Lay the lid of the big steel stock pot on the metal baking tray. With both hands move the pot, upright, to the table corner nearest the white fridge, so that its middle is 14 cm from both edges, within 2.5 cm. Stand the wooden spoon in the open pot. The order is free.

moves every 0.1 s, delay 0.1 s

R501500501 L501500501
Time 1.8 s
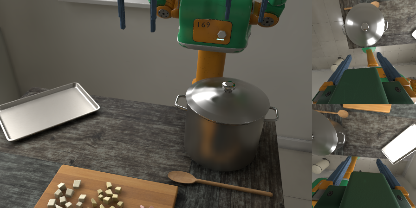C535 R489589471500600499403500523080e488551518 L563580466500600500403500524080e597546494

R501502501 L501503501
R501508502e500509499 L501509502e499509499
R501516502e501518499 L501516502e498518499
R501523501e500523499 L501522501e500523499
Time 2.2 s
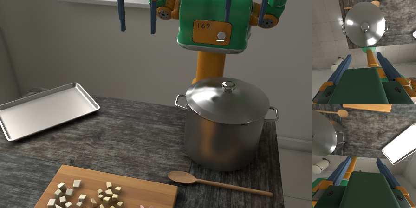C535 R489593471500600499403500523080e488554518 L563584466500600500403500524080e598550494

R501527501e497522501 L501527501e504522499
R501525501e498521500 L501525501e503521499
R501520502e500521499 L501521502e500521500
R501519502e501521498 L501520502e499521500
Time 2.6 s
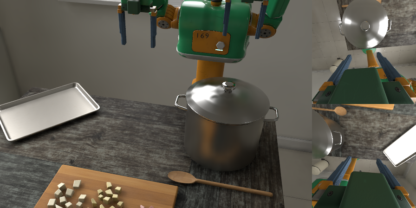C535 R489604471500600499403500523080e487564519 L563594466500600500403500524080e599559494

R501520502e501521498 L501520501e499521499
R501520501e501521498 L501520501e499521499
R501519501e501521498 L501519501e499521499
R501515501e503520497 L501515501e496521499
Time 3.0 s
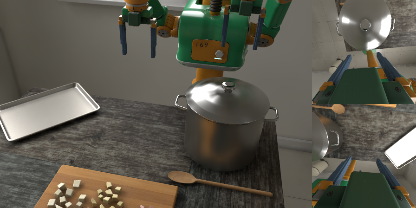C535 R489612471500600499403500523080e487572519 L563603466500600500403500524080e599568494

R501508501e504515496 L501509501e495515499
Re502507497 Le497507500
hold
R501501502
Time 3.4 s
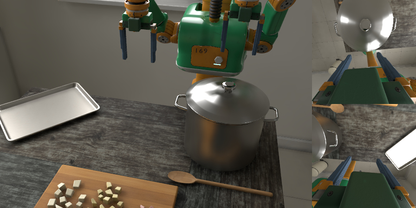C535 R489614471500600499403500523080e488576518 L563605466500600500403500524080e597571494

hold
hold
R509500496494499501500 L506502498499499502500
R521500490487498502500e493497514 L513505493497499505500
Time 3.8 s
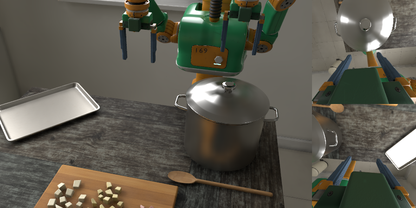C535 R490615470500600496403501523080e487575519 L564605466499600500403499524080e599571494

R539499485483497502500e494499509 L522508487496498507500e535505495
R555497481483497502488e503500497 L531511482495498507500
R564496478486497502500e517498488 L536513477495499505500
R566496476488496501500e529494485 L537513475495499504500e532516492
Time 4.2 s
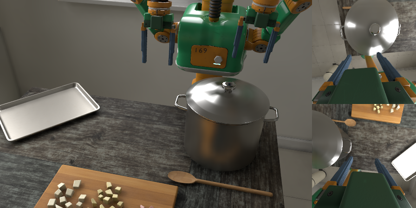C535 R507614464496597476402501519068e487575521 L573609460490599494403491522080e611573493

R565496477489496501500 L536512474495499503500
R564496479489496501500 L536512474495499502500
R563495480489495500500 L533511476494500502500
R561495480490494500500 L530509477493500501500
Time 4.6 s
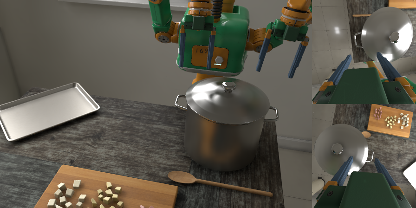C535 R538612453495591459401500513068e507573513 L590615446484598486403487522080e626582490

R551497483490494500500 L523506481492500500500
R537500487490494500500 L514504487492500500500
R519500493493495500500 L505501494
R506500498 L500499499498500499500
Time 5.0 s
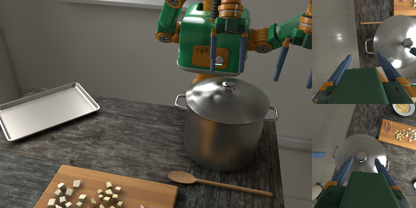C535 R554611447496586448400499505068e519575511 L598617440482596478404488523080e631585491

hold
R499500501
hold
hold
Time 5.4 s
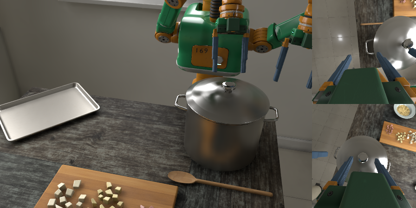C535 R554611447497585448400500505068e519575511 L597617440483596477403489523080e631585491

hold
R499500503 L499500503
L499500503
hold
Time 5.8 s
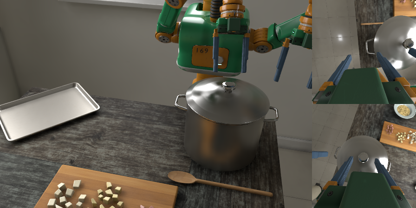C535 R555611447497585448400500505068e519575511 L598617440483596477403489523080e631585491

hold
R499509498e501500500
R498517494500500500495
R498519493
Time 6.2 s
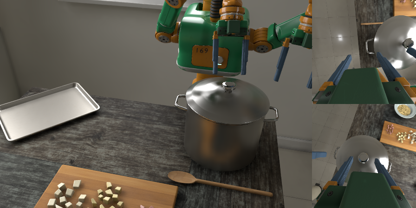C535 R555615446497585448400500505063e519575510 L598617440483596477403489523080e631585491

R498518494500500500495
R498517496 L499499502
R499514497
R499508499
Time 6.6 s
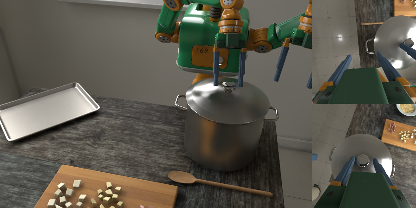C535 R554622443497585448400499505058e518577508 L598617440483596477403489523080e631585491

hold
hold
R499500502499500500460
R499500502499500500460
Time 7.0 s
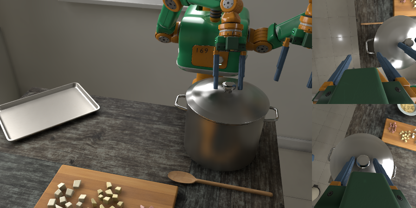C535 R554623442497585448400500505044e518577508 L598617440483596477403489523080e631585491

R499500501500500500460
R499500501500500500490
R499499501500500500490
R499494501500500499490
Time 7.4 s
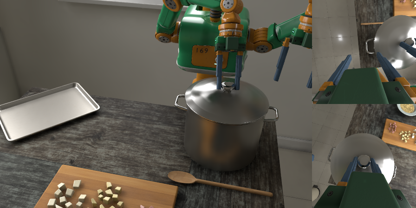C535 R554623442497585448400499505040e518577508 L598617440483596477403489523080e631585491

R499487502
R499483503
R499482503
R499488502
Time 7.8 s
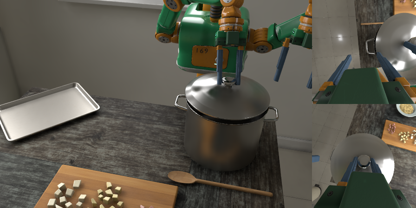C535 R554618442498585448400500505040e519577508 L598617440483596477403489523080e631585491

R499495501
hold
hold
hold
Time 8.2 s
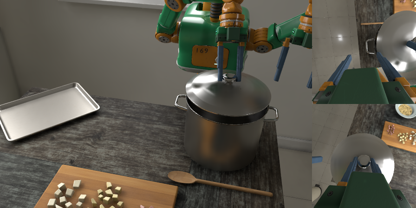C535 R554616442498585448400500505040e520577508 L598617440483596477403489523080e631585491

hold
hold
R498499503
hold
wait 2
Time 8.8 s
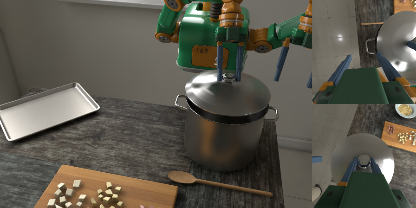C535 R554616442498585448400500505040e519577508 L598617440483596477403489523080e631585491

R484495502499505500500
R467491502499509500500
R453493504500510500500
R446497505500509500500e470493510
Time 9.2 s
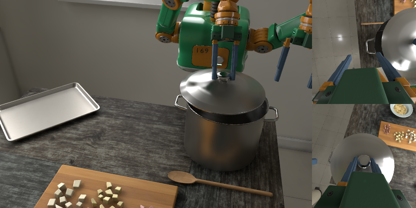C535 R545614442494585447401500513040e512574510 L598617440483596477403488523080e631585491

R443500506500508500500e467495513
R443502508500507500500e463500511
R444504509500507501500e461504509
R444505510500507501500
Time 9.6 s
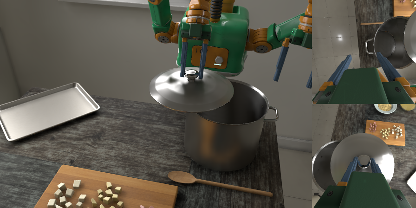C535 R522614444489585448403501523040e496574516 L598617440483596477403488523080e631586491

R444506512501507500500e463511511
R444506513501506500500e464514512
R445507514500506501500e465518512
R446508515500507501500
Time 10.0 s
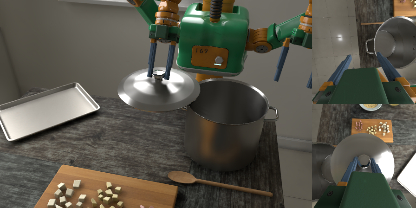C535 R498617448484585449405502532040e480579522 L598617440483596477403488523080e631586491

R446508516500507500500
R447509517501506500500e473522515
R448509519500506501500
R448510519500507501500
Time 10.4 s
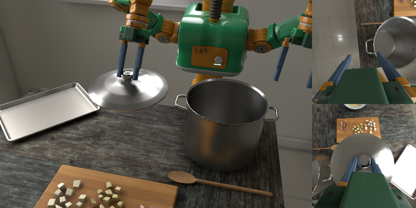C535 R475621454481585451408502540040e467589529 L598617440483596477403488523080e631586491

R448511521500507501500
R449512522501507501500
R451512523501508500500
R452513524500508500500
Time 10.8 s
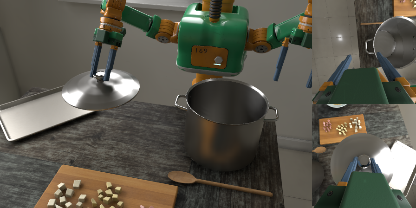C535 R453626462476585453413502548040e461598537 L597617440483596477403489523080e631586491

R452514525500508501500e490526513
R453515527500508501500
R454517529501509501500
R456518529500509501500
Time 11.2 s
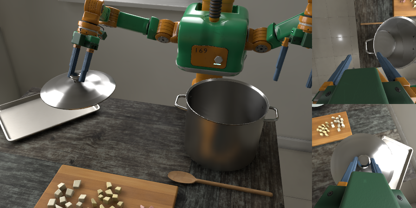C535 R432633472471585455418503558040e457609544 L597617440483596477403489523080e631585491

R458520530500510500500
R460522531501510500500
R463525532501511501500
R466528531500513501500
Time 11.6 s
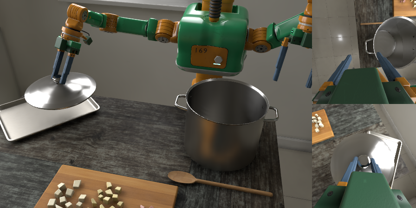C535 R414643485466585460427503568040e457616549 L597617440483596477403489523080e631585491

R473533528500515500500
R481536523501515500500
R490531514501511500500
R498523506500506500500
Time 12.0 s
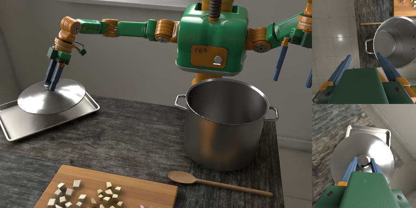C535 R402658495459585468443503582040e458622553 L597616440483596477403489523080e631585491

R502518502
R502515502
R502508502
hold
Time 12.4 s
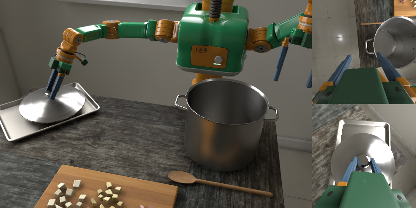C535 R402665495456585470445502584040e458623554 L598617440483596477403489523080e631585491

hold
hold
R500500501500500500500
hold
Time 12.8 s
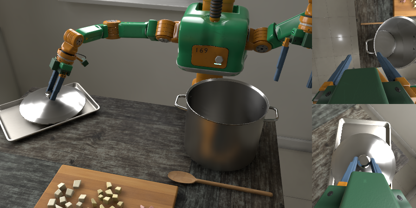C535 R403665495457585470445502584040e458623554 L598617440483596477403489523080e631585491

hold
hold
R501499501
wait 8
R501499501500500500524
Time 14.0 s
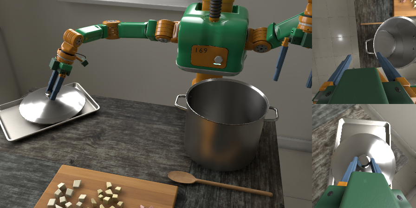C535 R402665495457585470445502583040e458623554 L597617440483596477403489523080e631585491

hold
hold
hold
R503494502499500499500 L500504500500500501460
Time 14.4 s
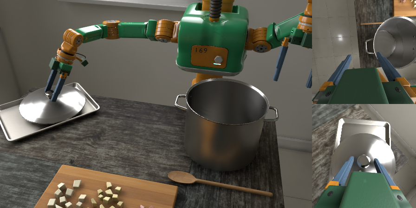C535 R402665495457585470445502583064e458623554 L597617440483596477403489523080e631585491

R507483505 L496512497500501502460
R511473506499499499500 L493519494500501502460e504512492
R516468505498496499500 L492524492501501502479
R526469498497492499500 L493524492501501502500
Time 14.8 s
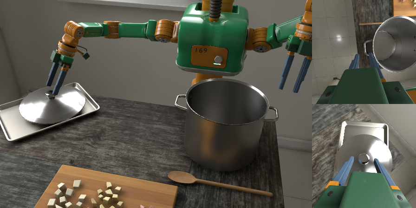C535 R405657497458585468444504583064e458624555 L595622438481596477404487524023e632588489

R543476487496488499500 L495519494500500502500
R556483479495487499500 L498512497
R562487476495488498500 L500505500500500501500
R562489476496489498460e499499496 L501501501500500501500
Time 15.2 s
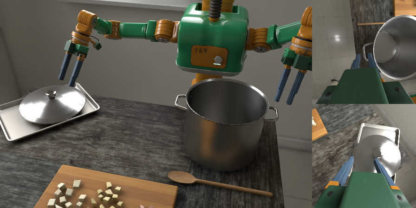C535 R427647490466582455430510571064e459625558 L593630436479595478404485524023e633592487

R562490475497490498500e496493490
R562490475497490498500
R563490476497490498500
R563489477497490498500
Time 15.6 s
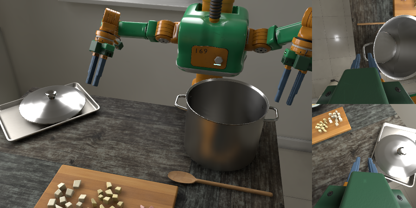C535 R453642479472580448422513561024e457620553 L592630436479595478404484524023e633592487

R563488477497491498500
R562488477497491498500e502463471
R563488477497491498500
R562487479497490498500
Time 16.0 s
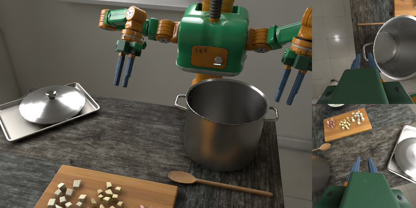C535 R475638470478579442416515552024e457610544 L593630436479595478404484524023e633592487

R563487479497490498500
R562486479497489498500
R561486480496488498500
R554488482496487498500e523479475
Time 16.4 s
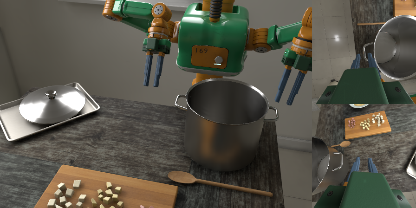C535 R504631460488576436409517538024e468591524 L593630436479595478404484524023e633592487

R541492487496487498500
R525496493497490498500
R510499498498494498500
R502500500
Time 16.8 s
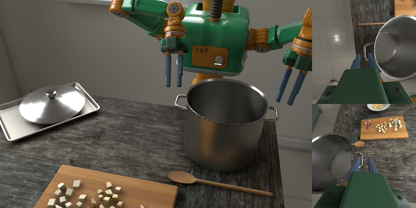C535 R516629456498574433405519525024e472587520 L593630436479595478404484524023e633592487

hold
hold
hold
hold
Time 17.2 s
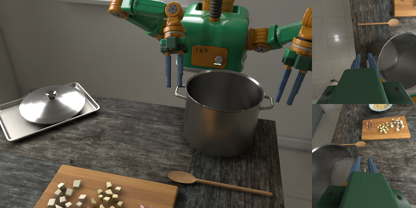C535 R516629456499574433405520524024e472588520 L593630436479595478404484524023e633592487

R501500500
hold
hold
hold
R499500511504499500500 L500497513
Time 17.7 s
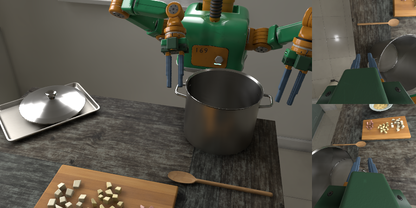C535 R517629456499574433405520524024e472588520 L593630436479595478404484524023e633592487

R499500521507498499500 L501494524
R500499528507498499500 L501494530
R502499530506498499500 L500496531
R503503527507499500500 L499503528
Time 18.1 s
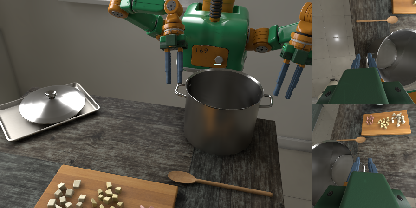C535 R516629462501579438405519523024e471588522 L593628443479595478404484524023e637593491

R503507520507500500500 L498510522
R504515508505500499500 L497518512
R503522498 L495524504
R502524494e501504492 L495525500
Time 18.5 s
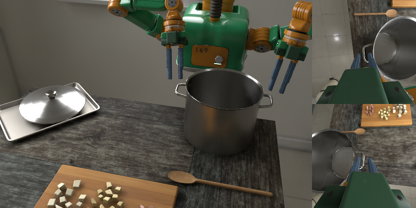C535 R518634470502583445405518524024e470589522 L593633452479595477404485524023e642597493

R502521495e502502493 L495522499
R502519496 L496520500
R502517497 L497518501
R501510499 L498511501
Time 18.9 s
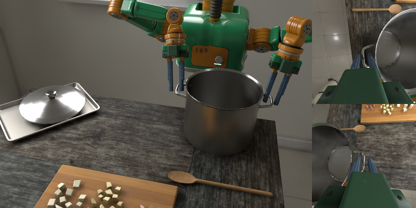C535 R519643467502584445405518524024e471590519 L591643451479595478404485524023e643600492

L499503501500500501500
hold
R500500501500500500476 L500499502500500500477
hold
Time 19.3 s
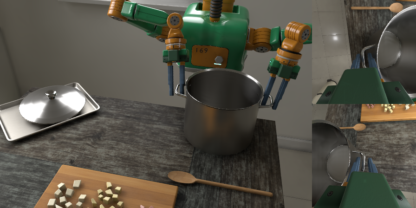C535 R519645467502584445405518524020e471590518 L590645451478595478404484524021e643601492

L499500501
R500500501500500500500
R500499501
R500498501 L498497501
R500495501 L498495501
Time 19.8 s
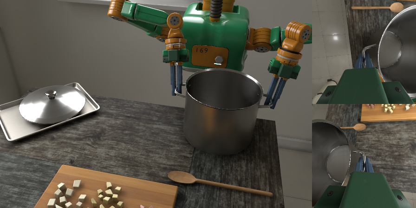C535 R519645467502584445404518523008e471590518 L591645451479595478404484524008e643601492

R500491501 L498491502
R500487502 L498487503
R500487503 L499486504
R500489503 L499488503
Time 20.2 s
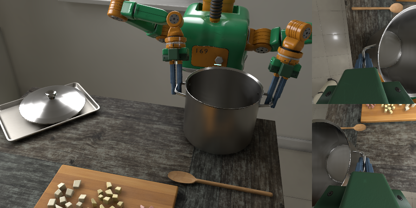C535 R519642466502584446404517524008e471589519 L590642450479596479404484524008e643599492

R500492502
hold
R500495501 L499495502
hold
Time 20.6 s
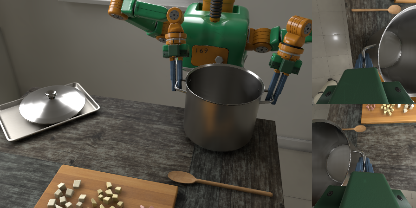C535 R519640466502584446404517524008e471589520 L591641450479595479404484524008e642599492

hold
R509494497 L508493498
R519491491 L518490492
R527494488 L526494488
